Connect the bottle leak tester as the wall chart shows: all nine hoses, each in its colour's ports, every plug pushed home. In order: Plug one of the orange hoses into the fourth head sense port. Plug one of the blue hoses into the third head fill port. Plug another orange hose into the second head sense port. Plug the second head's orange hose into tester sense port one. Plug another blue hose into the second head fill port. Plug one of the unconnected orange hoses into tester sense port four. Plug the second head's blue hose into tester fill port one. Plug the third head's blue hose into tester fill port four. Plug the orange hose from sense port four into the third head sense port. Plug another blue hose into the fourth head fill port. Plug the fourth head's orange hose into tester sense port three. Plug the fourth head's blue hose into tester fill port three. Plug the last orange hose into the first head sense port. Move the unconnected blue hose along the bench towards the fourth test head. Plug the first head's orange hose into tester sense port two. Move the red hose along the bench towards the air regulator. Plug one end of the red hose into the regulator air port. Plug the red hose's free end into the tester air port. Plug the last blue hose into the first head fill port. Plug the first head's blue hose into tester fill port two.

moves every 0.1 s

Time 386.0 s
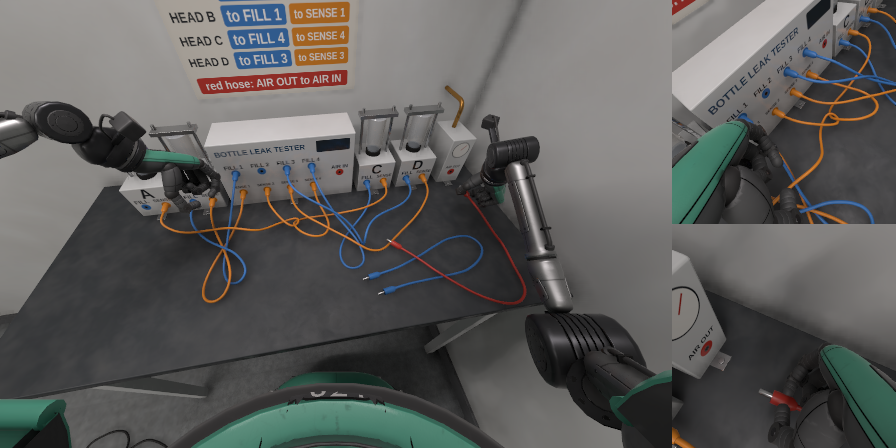C550 R592617368462588530593534516001t518535605i518557607m506545562r490543555l478542550e586592265 L435589333523594474466482408014t517473606i517433607m507456574r490460566l479461560e377534249 E500547

R513513527t502520488i504481487
R507511523t503522486i505479485
R503508518
R501504511
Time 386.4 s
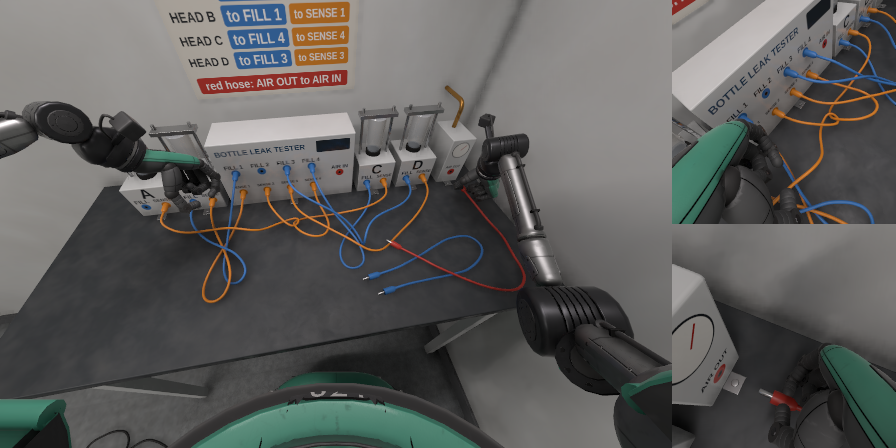C550 R594621376462587530592535515001t518535605i519557607m506545563r490543555l478542550e584587274 L435589333523594474466482408014t517473606i517433607m507456574r490460566l479461560e377534249 E500547

hold
R500499500t503520487i505480486
Rt502516491i504484490m500500499
R500500501t501512494i502488493m500500498r500501499l500501499
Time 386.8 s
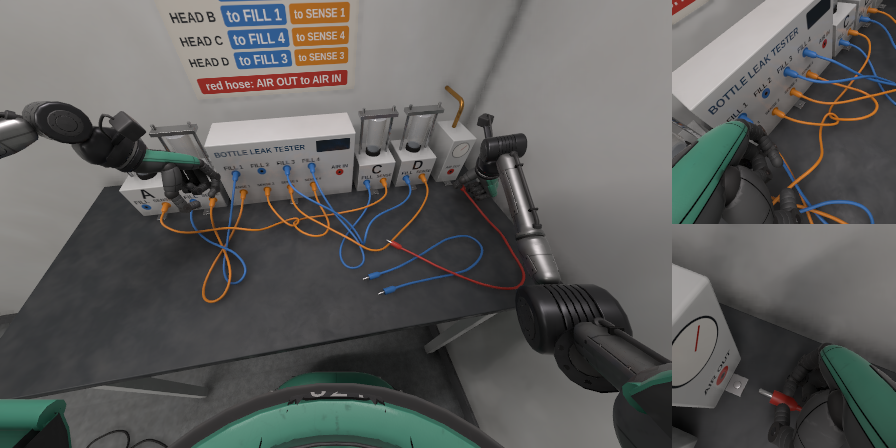C550 R594621377462588530593534515001t518535606i519557608m506545562r490543555l478542550e584587274 L435589333523594473466482408014t517473606i517433607m507456574r490460566l479461560e377534249 E500547

R499499507499500500500t501509495i502490494m500500499
R498498513497500500500l500500501
R497498516497499499500m500500501r500500501
R497499515498499499500t502511494i502488493
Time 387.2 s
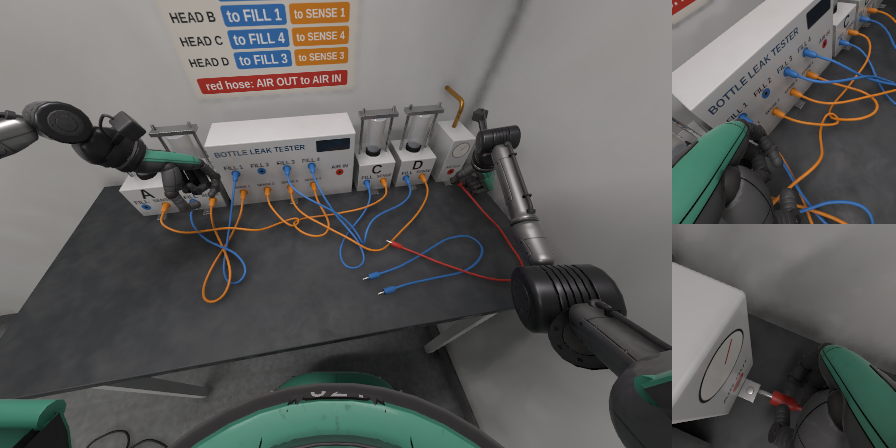C550 R594621383463589527593534515002t518535606i518557608m506545562r490544555l478542551e582582280 L435589333523594473466482408014t517473606i517433607m507456574r490460566l479461560e377534249 E500547

R498499512
R498499510t501510495i502490494
R498499509
R499500508
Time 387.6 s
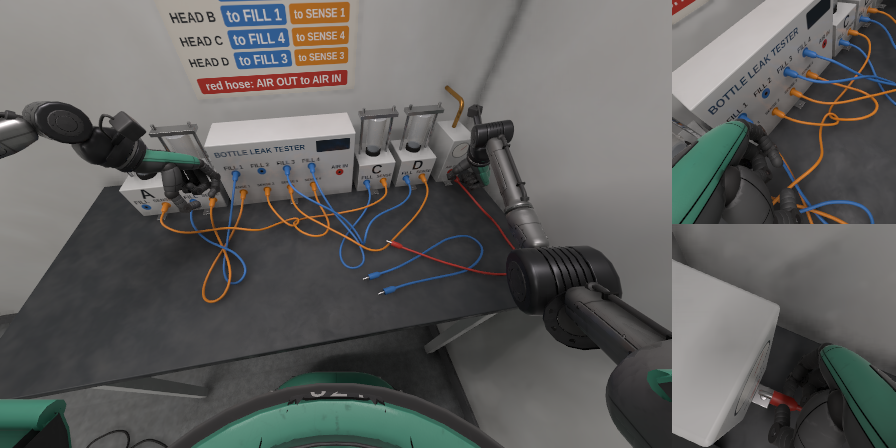C550 R593621387463589527593534515002t518535606i518557608m506545562r490544556l478542551e580578285 L435589333523594474466482408014t517473606i517433607m507456574r490460566l479461560e377534249 E500547

R499500507
R499500505499500500500
hold
R500499501
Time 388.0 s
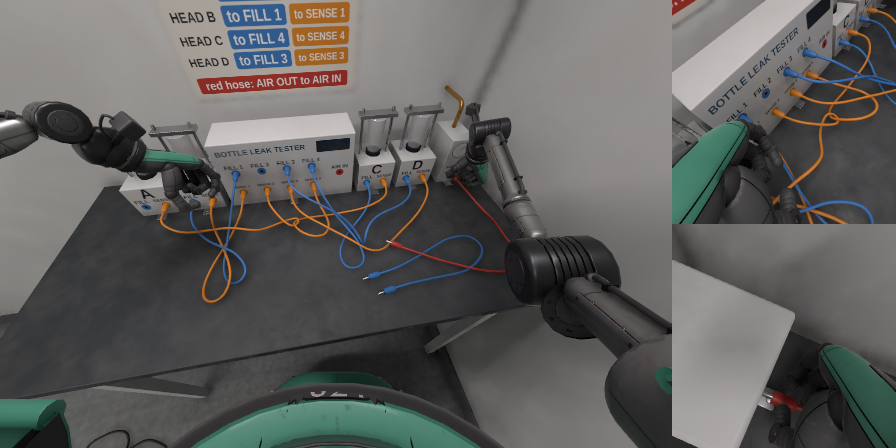C550 R593621389463589526593534515002t517535606i518557608m506545562r490544556l478542551e579575287 L435589333523594474466482408014t517473606i517433607m507456574r490460566l479461560e377534249 E500547

Rt502510495
hold
Rt503513493i503486492
R499500503t503516491i504484490
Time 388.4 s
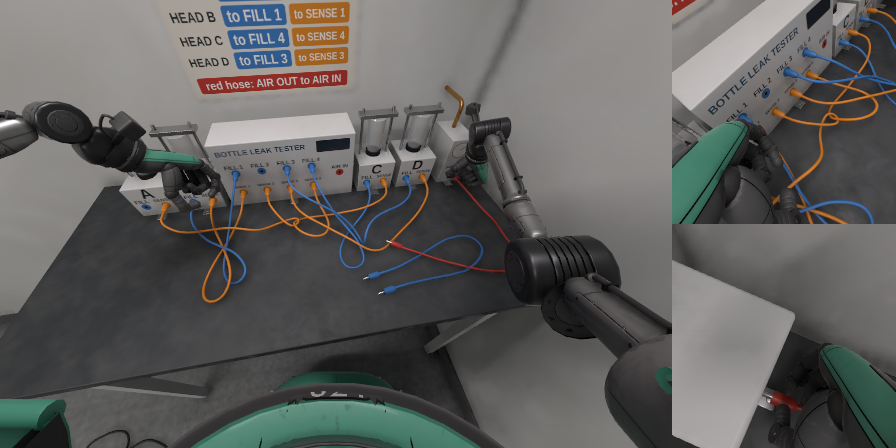C550 R593621389463589526593534515002t518535606i518557608m506545562r490544556l478542551e579575287 L435589333523594474466482408014t517473606i517433607m507456574r490460566l479461560e377534249 E500547

R499500505t503518490i504482489
R498499506t503520488i504481487
R497500507t504522486i505479485
R497500507
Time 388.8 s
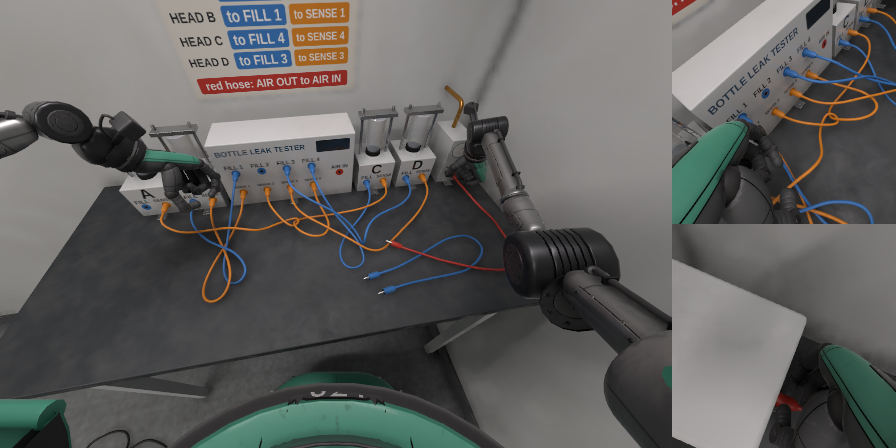C550 R592621391463589526593534514001t517535605i519557607m506545562r490544556l478542551e578573289 L435589333523594474466483408014t517473606i517433607m507456574r490460566l479461560e377534249 E500547

R497499507
R496499508501500500500
R496499508
R496499508
